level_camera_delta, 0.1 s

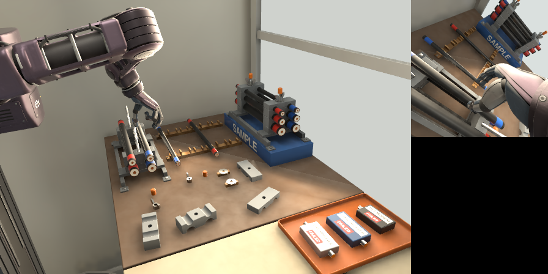R -219 396 915, -24 97 -7, 91 25 33, 45, tips 13 11 105, 20 68 106, 5 68 106, -8 34 55, -18 33 50. Base. Camera 529, -3 44 90, 100 7 0

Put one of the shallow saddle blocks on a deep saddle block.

R545504462510504498501t500499500i500501500m500501500r500500500l500500500 B500500500
